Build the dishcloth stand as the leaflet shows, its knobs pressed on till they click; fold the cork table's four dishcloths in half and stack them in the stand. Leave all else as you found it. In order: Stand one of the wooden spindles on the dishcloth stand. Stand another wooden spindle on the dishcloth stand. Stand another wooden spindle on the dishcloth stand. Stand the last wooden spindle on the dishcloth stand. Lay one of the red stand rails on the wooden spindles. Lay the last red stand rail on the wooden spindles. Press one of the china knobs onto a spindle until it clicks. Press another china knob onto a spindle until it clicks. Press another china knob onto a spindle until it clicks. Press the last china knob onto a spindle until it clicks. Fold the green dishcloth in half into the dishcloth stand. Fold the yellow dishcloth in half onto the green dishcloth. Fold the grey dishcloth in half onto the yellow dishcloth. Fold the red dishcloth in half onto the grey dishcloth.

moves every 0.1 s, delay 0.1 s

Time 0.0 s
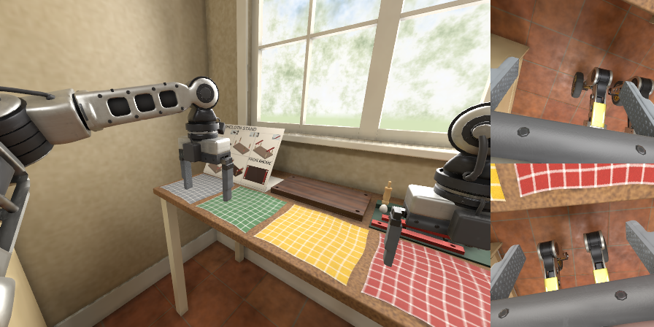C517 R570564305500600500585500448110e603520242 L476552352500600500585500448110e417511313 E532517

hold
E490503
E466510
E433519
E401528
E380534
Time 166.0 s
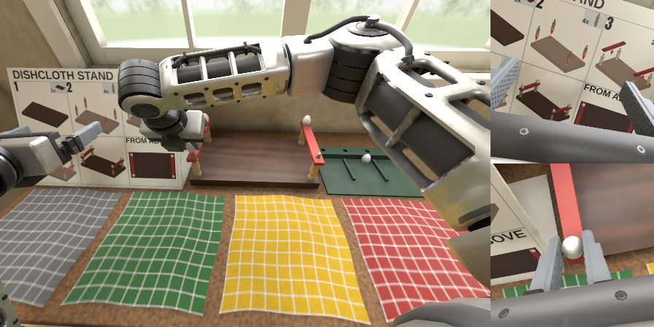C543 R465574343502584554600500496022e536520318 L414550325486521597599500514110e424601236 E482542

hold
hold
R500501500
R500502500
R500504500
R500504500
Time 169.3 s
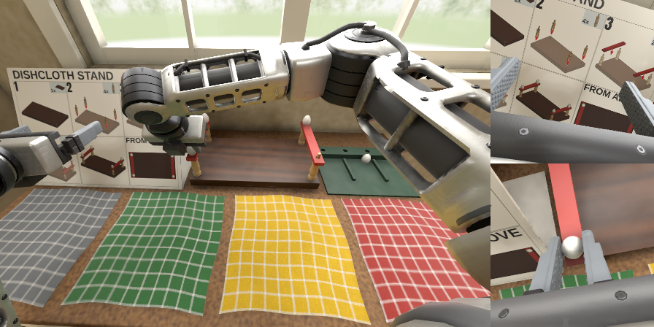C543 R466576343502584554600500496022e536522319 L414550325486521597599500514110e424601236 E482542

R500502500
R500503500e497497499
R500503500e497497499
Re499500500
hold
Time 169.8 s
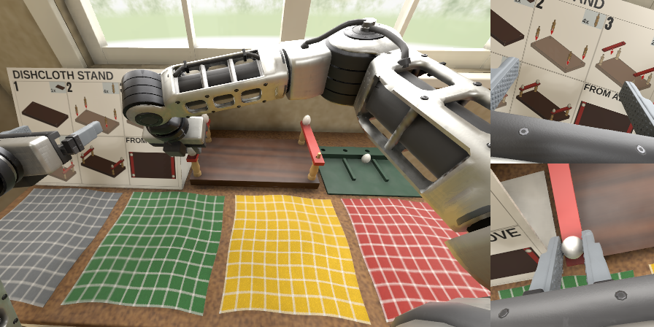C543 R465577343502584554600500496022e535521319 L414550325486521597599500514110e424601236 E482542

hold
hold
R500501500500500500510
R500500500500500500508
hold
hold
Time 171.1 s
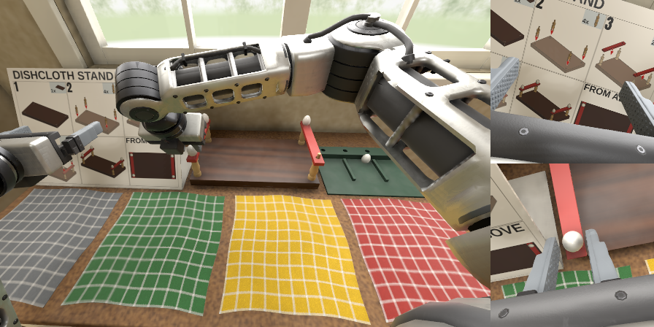C543 R465572340502584554600500496030e535518318 L414550325486521597599500514110e424601236 E482542

R500488492
R500494496
R500498499
hold
R500500500
hold
R504500501
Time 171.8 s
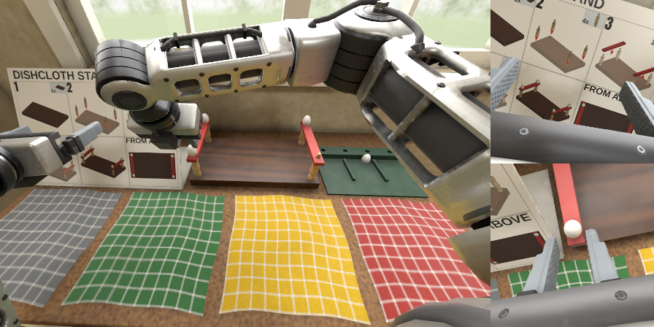C543 R465567337502584554600500496030e535516318 L414550325486521597599500514110e424601236 E482542

R508499501499500500503
R514498502498500500500
R518498502498500500504
R523498503497501500500
R527498504496500500500e528498502
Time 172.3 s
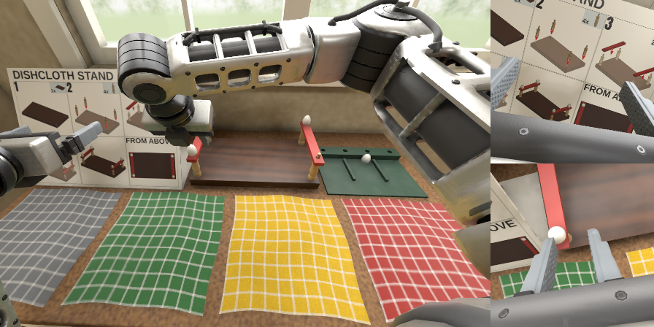C543 R474566338502586552600500496034e544517319 L414550325486521597599500514110e424601236 E482542

R533498505496500500500e535498501
R537499507496500500500e539499499
R542499509496500500500
R546499509495500500500
R547499509495501500500
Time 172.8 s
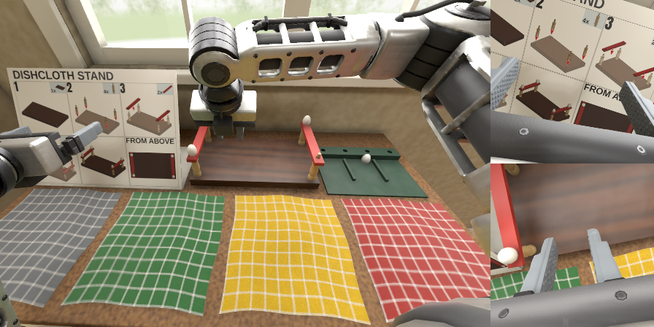C543 R493566342502589546600500496034e561516318 L414550325486521597599500514110e424601236 E482542

R547500510495501500500
R547500510495500500500
R548499510495500500500e540504482
R548499510495500500500e537504480
R547499510495500500503e535507479
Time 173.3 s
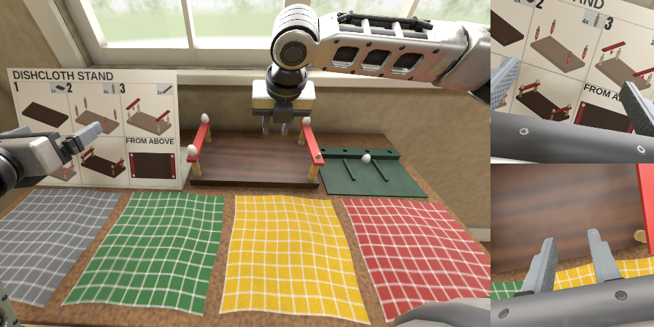C543 R522565348501593536600500496034e590521309 L414550325486521597599500514110e424601236 E482542

R547499510495500500500e531508479
R547499510495500499500e526506480
R547500509495501499500e525507479
R548501509496501500500e522507479
R548503509497500500500e520506479
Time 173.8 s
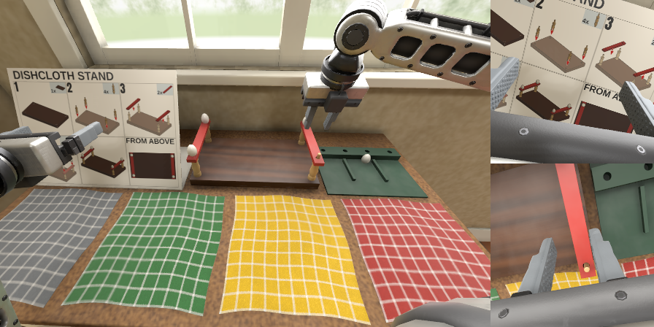C543 R548565353501596527600500496037e605525297 L414550325486521597599500514110e424601236 E482542

R547504510497500500500
R547504509497500500500
R547506509497500500500
R545511508497500499500
R542517507
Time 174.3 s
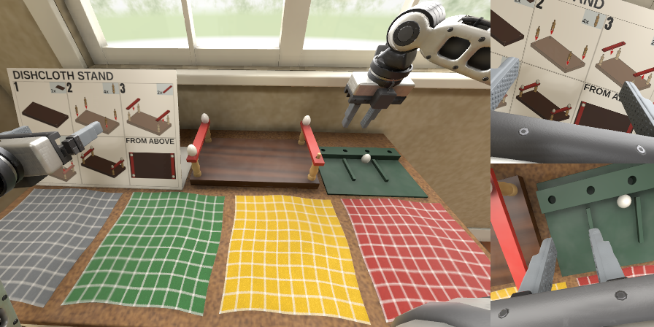C543 R571568358500598522600500496037e612528289 L414550325486521597599500514110e424601236 E482542

R538525506
R535531505500501500500
R529532504
R522530503
R512529502
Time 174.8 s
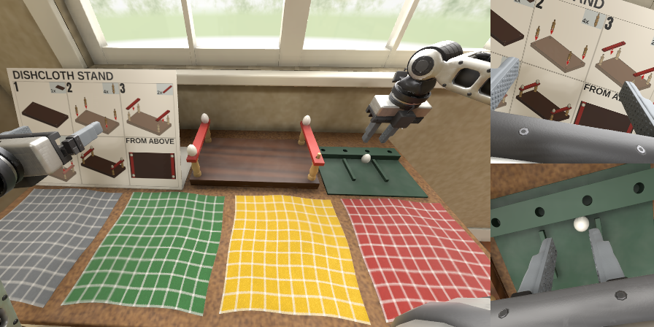C543 R591584361501598521600500496037e617532282 L414550325486521597599500514110e424601236 E482542

R504528501
R500524500
R499520500
R500515500
R500511500
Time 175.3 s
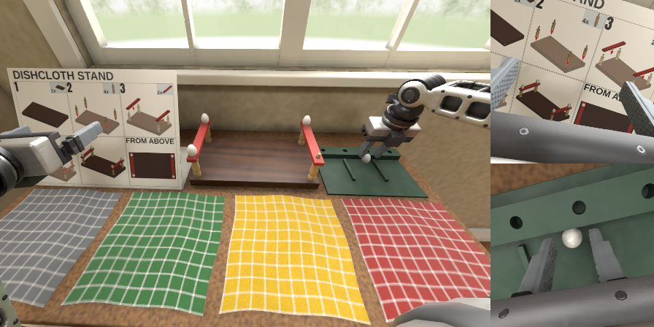C543 R592597361501598521600500496037e616534282 L414550325486521597599500514110e424601236 E482542

hold
R500501500
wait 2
R498500500
R496500500
R495500500
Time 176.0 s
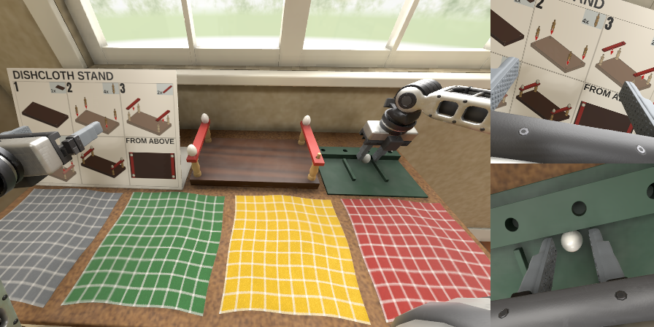C543 R592598361501598521600500495037e616534283 L414550325486521597599500514110e424601236 E482542

R495501500
R496501500
R497502500
R497502500
R497501500
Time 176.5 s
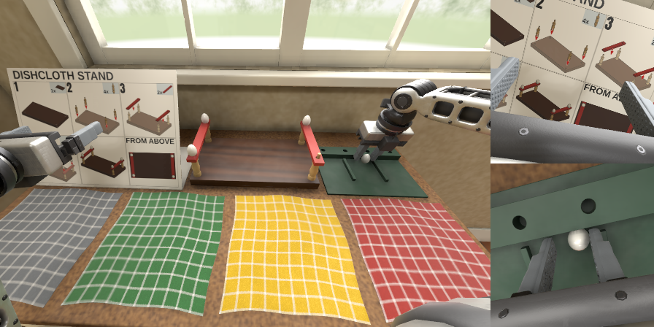C543 R590599361501598521600500495037e616534283 L414550325486521597599500514110e424601236 E482542

hold
R500501500
R501502500
R502502500
R502502500
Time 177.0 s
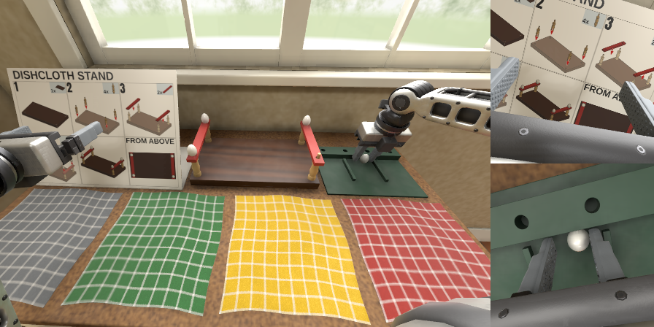C543 R589600361501598521600500496037e616534283 L414550325486521597599500514110e424601236 E482542

R501503500
R500503500
R500502500
hold
hold
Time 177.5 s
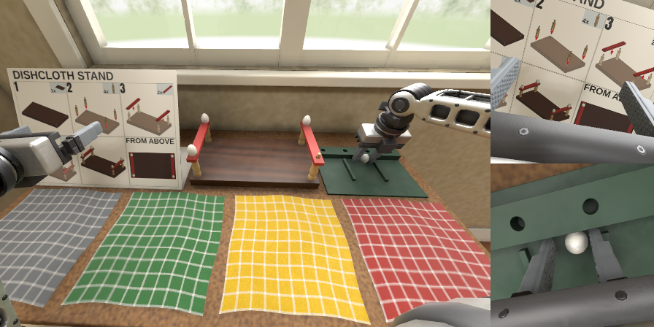C543 R590601361501598521600500496037e616535283 L414550325486521597599500514110e424601236 E482542

R501500500500500500496
R501500500500500500493
R502500500
R502500500
R502500500
R502500500
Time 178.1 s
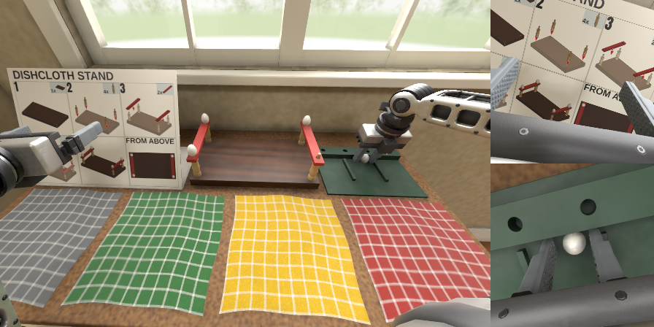C543 R590601361501598521600500496030e616535283 L414550325486521597599500514110e424601236 E482542

hold
hold
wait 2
R500500500500500500470
hold
hold
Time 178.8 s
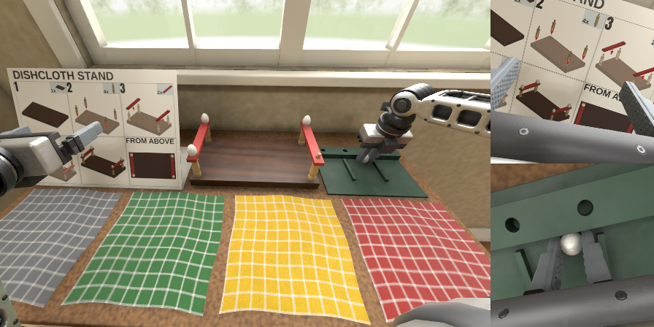C543 R591601361501598521600500495021e616535283 L414550325486521597599500514110e424601236 E482542

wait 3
R500496500
R500491499
R500485499
R499481499
R495478497
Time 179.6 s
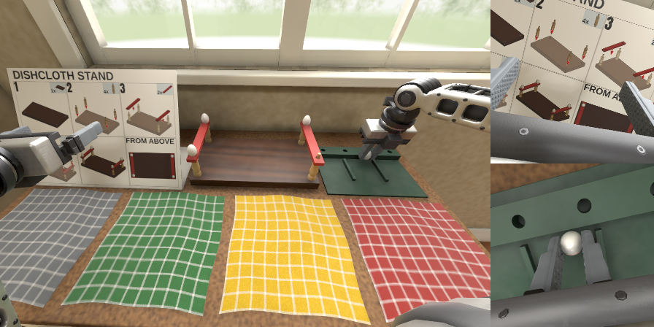C543 R591596361501598521600500495021e616534282 L414550325486521597599500514110e424601236 E482542

R491475495
R483473492
R476471489
R474471488
R474471488e497493504
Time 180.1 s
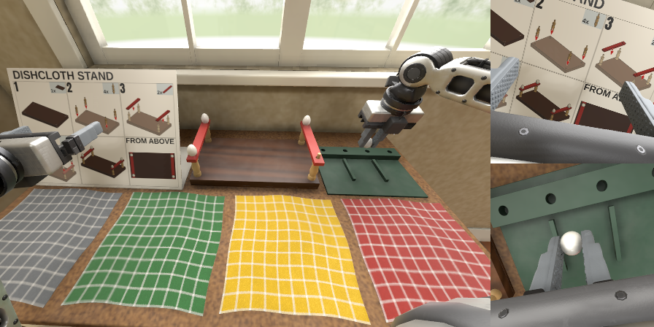C543 R581580356501598521600499495021e617532282 L414550325486521597599500514110e424601236 E482542

R473473488e495492507
R472475488e495492507
R469484485
R466493483
R464498482
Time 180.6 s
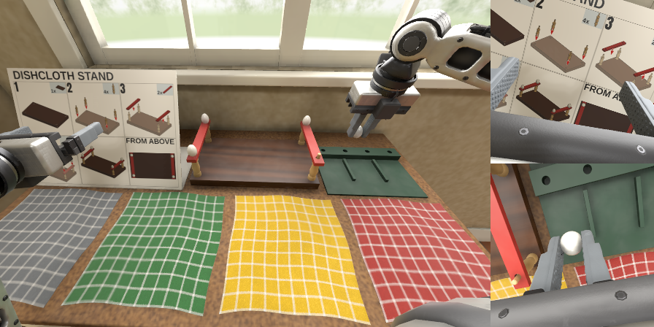C543 R564569348502598521600499495021e614529286 L414550325486521597599500514110e424601236 E482542

R464499482
R467499483
R472499486
R478502490
R482505493
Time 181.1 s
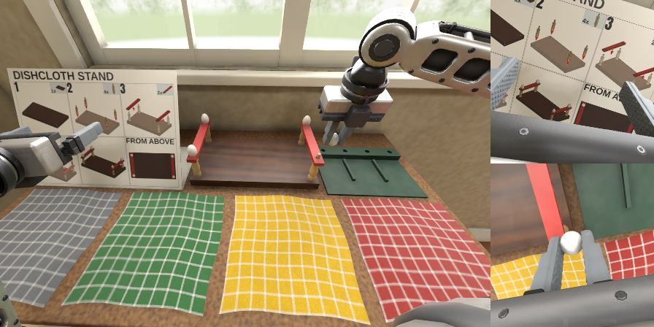C543 R548569339502598521600499495021e609527293 L414550325486521597599500514110e424601236 E482542

R488507496
R492507499
hold
hold
R500500500
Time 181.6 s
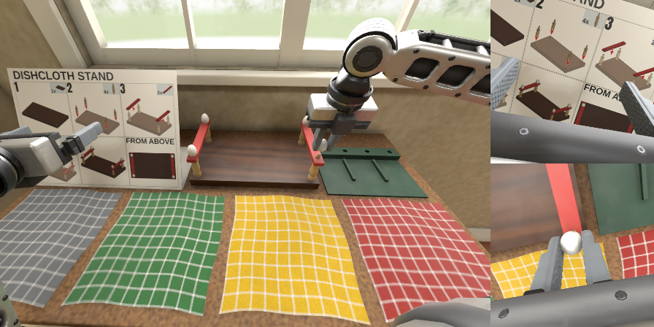C543 R544571338501598521600500495021e607527295 L414550325486521597599500514110e424601236 E482542

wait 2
R500502500
R500504501
R500505501
R500505500
R500504499
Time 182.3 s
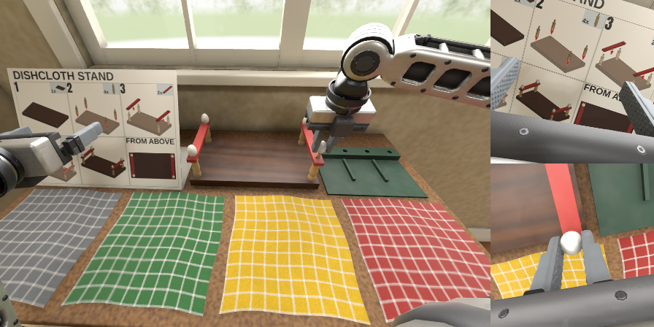C543 R544573339501598521600500496021e607528295 L414550325486521597599500514110e424601236 E482542

R500504500
R500504500
R501503500
R501502500
hold
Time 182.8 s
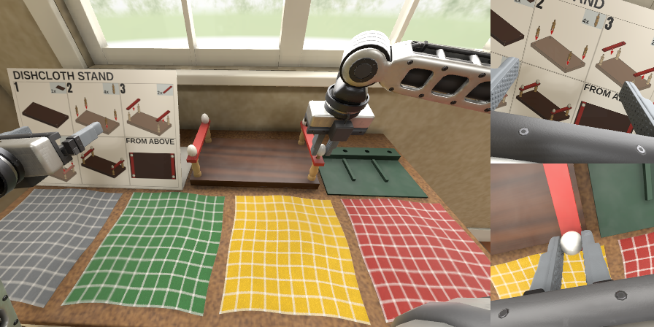C543 R544575339501598521600500495021e607528295 L414550325486521597599500514110e424601236 E482542

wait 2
R500501500
R500502500
R500504500
R500504500
R500504500
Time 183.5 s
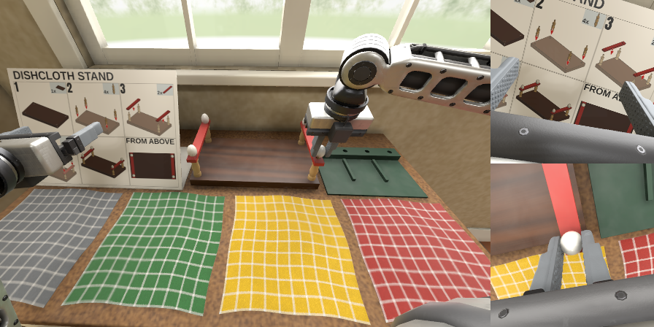C543 R544577339501598521600500495021e607529295 L414550325486521597599500514110e424601236 E482542

R500504500
R500504500
R500504500
R500505500e501497499
hold
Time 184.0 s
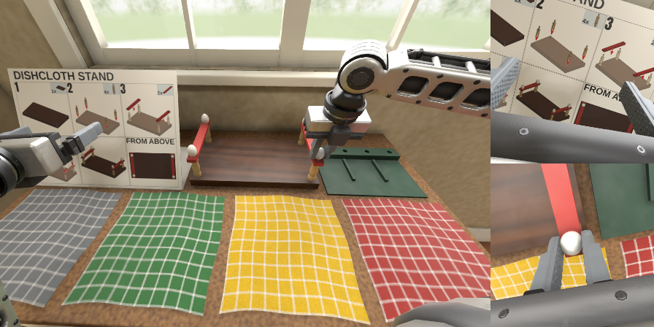C543 R544578339501598522600500495021e608528295 L414550325486521597599500514110e424601236 E482542

R500506500
hold
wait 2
R500508500
R500509500
R501509500
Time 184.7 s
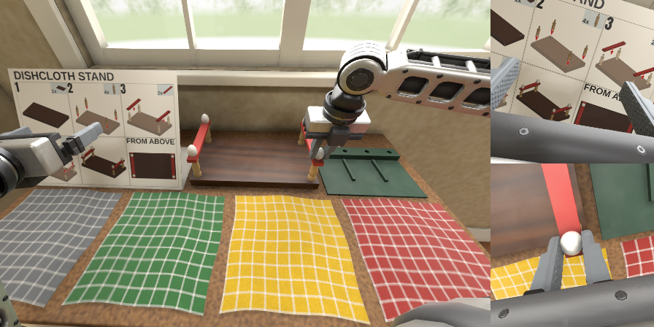C542 R544578339501598522600500495021e608528295 L414550325486521597599500514110e424601236 E482542

R501509500
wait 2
R501508500
R501506500
R501504500
R500502500
R500501500
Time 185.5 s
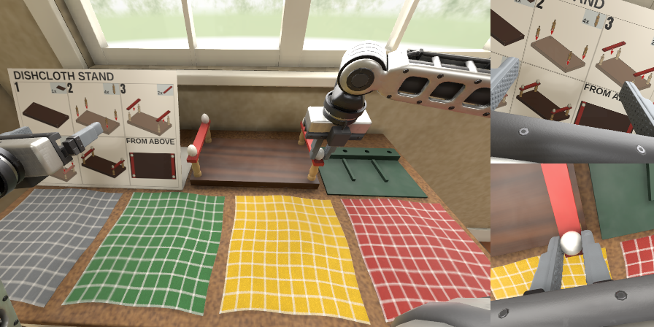C543 R544578339501598521600500495021e608528295 L414550325486521597599500514110e424601236 E482542

R500499500
R500498500
hold
R500499500
hold
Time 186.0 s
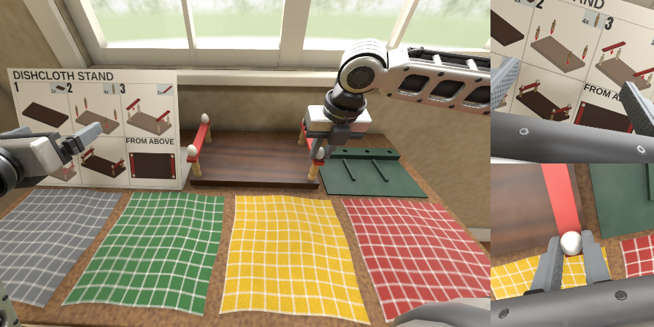C543 R544577338501598521600500496021e607528295 L414550325486521597599500514110e424601236 E482542

hold
R500501500
R500502500
R500503500
hold
R500502500
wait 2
R500501500500500500513
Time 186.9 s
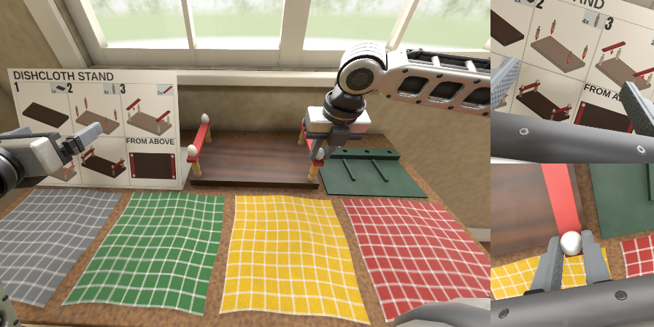C543 R544578339501598521600500495021e608528295 L414550325486521597599500514110e424601236 E482542

hold
R500500500
hold
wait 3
R500493499
R500486497
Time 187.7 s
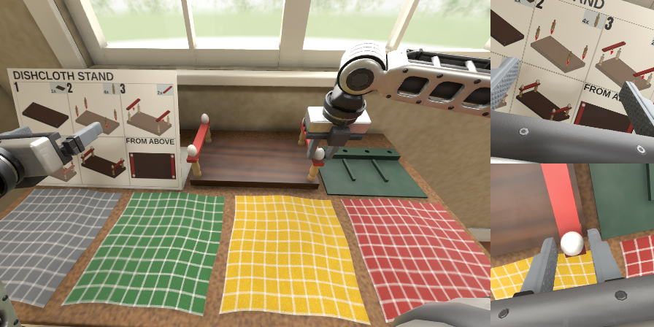C543 R544578338501598521600500495034e608528295 L414550325486521597599500514110e424601236 E482542

R500478495
R500473494
R500476495
R499483497
R499491498
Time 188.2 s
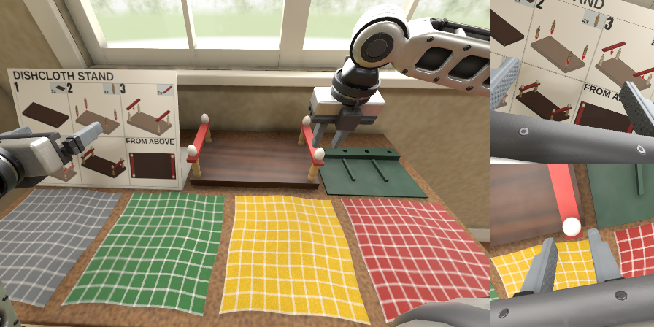C543 R544566336501598521600500495034e607525295 L414550325486521597599500514110e424601236 E482542

hold
hold
hold
Le489498497
Le471493490
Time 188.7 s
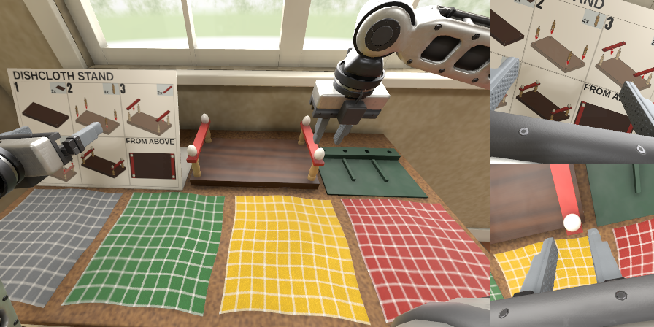C543 R543564336501598521600500495034e607525295 L414550325486521597599500514110e422601235 E482542

Le459488485
Le457483484
Le458479485
Le460476486
Le462473487
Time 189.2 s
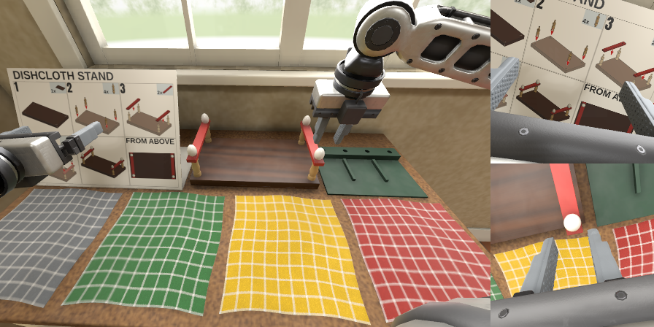C543 R543564336501598521600500495034e607525295 L414550325486521597599500514110e404594228 E482542

Le465471488
Le468469490
Le471467491
Le475467492
Le478467494
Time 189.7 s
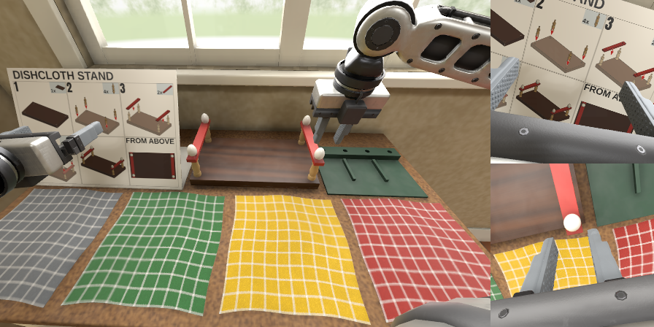C543 R543564336501598521600500495034e607525295 L414550325486521597599500514110e383574222 E482542

Le481467495
Le484469496
Le487470497
Le489472498
Le491474498
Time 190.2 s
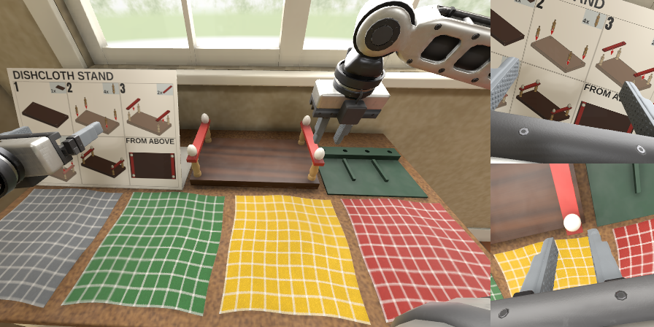C543 R543564336501598521600500495034e607525295 L414550325486521597599500514110e375557220 E482542

Le493476499
Le494477499
Le495479499
Le497480501
hold
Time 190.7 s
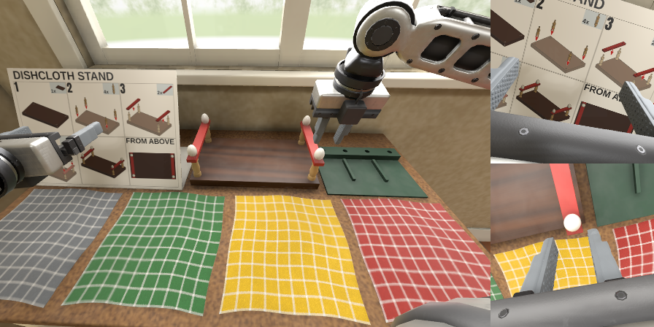C543 R543564336501598521600500495034e607525295 L414550325486521597599500514110e372545220 E482542

hold
hold
hold
R499500499499498500500 L501501499498501500500
R497500498499496500503 L501502499497503501497
R494500497499495500500 L501503498496504501500
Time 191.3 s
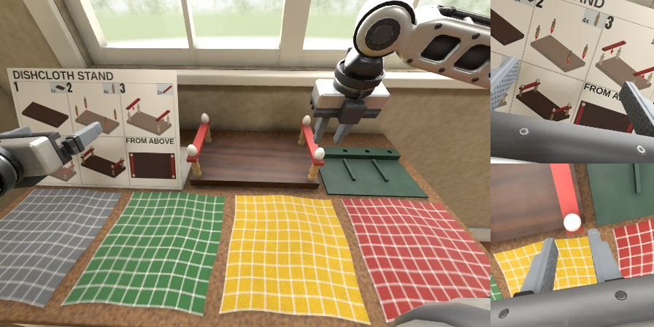C543 R543564335501598520600500498035e607525295 L414550325487522597599501513109e372544219 E482542

R492500496499494500500 L501505497494505502500
R490501495498492499500 L502505497492507502500
R489501493498491499504 L503506496490509502494
R487500492498489500500 L503507495489510503500
R485500491498487500500e493495506 L502508494488511504497
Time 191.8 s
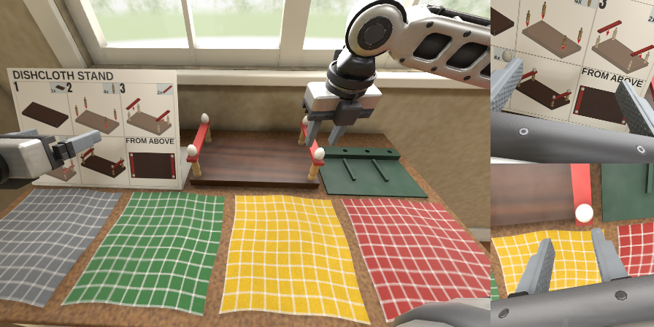C543 R539564333499598518600499510041e605524297 L415553323497534594600505501101e371540216 E482542

R485500491497487499500e492493507 L503508493487511503500
R484500491497487499505 L503508493487511503496
R484500491497487500500 L503509493487512503500
R485501491497487500503 L503509493487512503496
R485500491498487499500 L503508492487511503500
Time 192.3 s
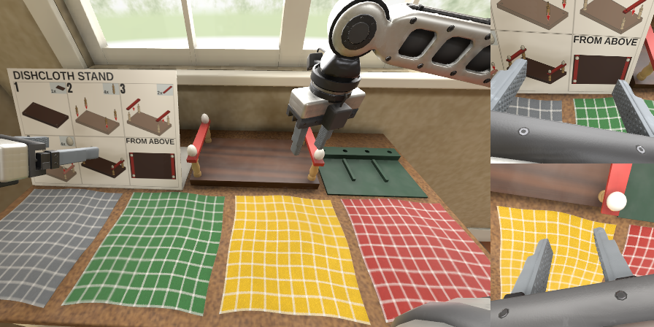C543 R529564327496599512593499537049e599522302 L417558319515558580597508476090e371536215 E482542

R485500491498487499500 L503508492487511504497
R484502490498487499500 L503508492487512504500e500494510
R483503490498487499503 L503508492487512503496
R482504489498486499500 L502508492487511503500
R481505488499486499500 L502508492487511503497
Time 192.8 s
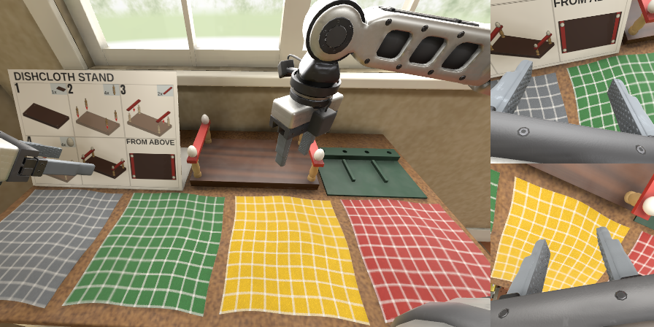C543 R520566322496600507581499559052e592521307 L418563315526576559588505453083e371534220 E482542

R481505488499487499500 L502507492488512504500
R481505488499487499500 L503507492489513504497
R481506488499487500500 L504508492492513506500
R481506489499487500503 L505509493494514507500
R481505489499486499500 L505509493496515508500
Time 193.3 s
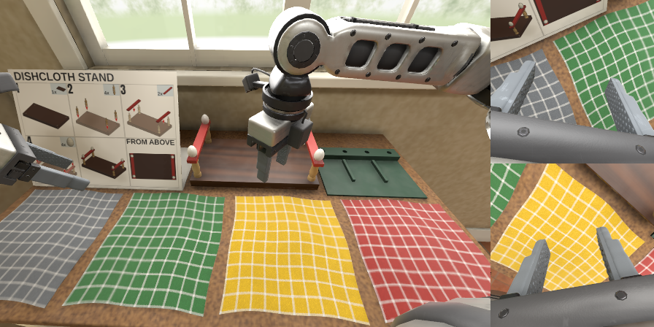C543 R510569315496600504563499578052e583521313 L420567310530588536574502433077e373534228 E482542

R480505488499486499500 L505509493496515508495
R481505488500487499500e479497507 L505509493496514508500
R481506489500487499500e479496506 L506509494496515508500e503496512
R481505489499487499500 L505509494497515508500
R481505488499487499503 L505508494497515508495
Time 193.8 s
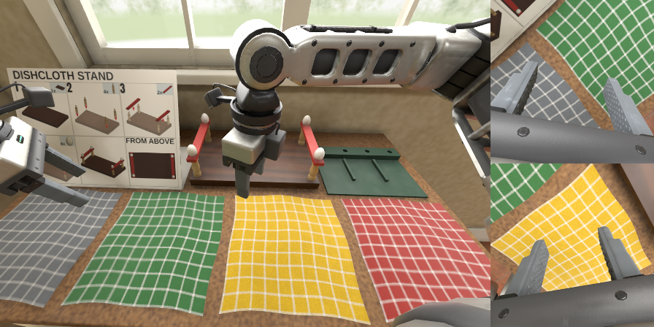C543 R499571309498600502540499592055e571519317 L423571307524595521551506414072e374532234 E482542

R481506488499487499500 L505509493496515508500
R481506489499487499500 L505509493496515508500
R481505489500486499500 L505509494496515508500
R481506488500487500500 L505509494496515508495
R482510489499489500500 L504508494497515508500
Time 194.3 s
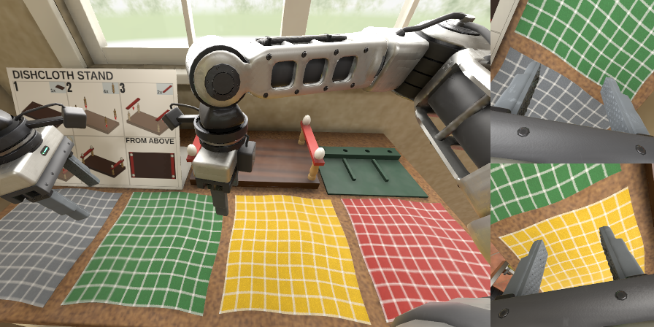C543 R489574302500600501515499599058e557521320 L426576303514599508523505403062e377532241 E482542

R482515491499491499503 L504508494497515508500
R483523494500494499500 L505511494496514508500
R484530496500498500500 L505514495497512507500
R486530497 L506522497498508504500
R488527497 L507530499499503501497e503509505
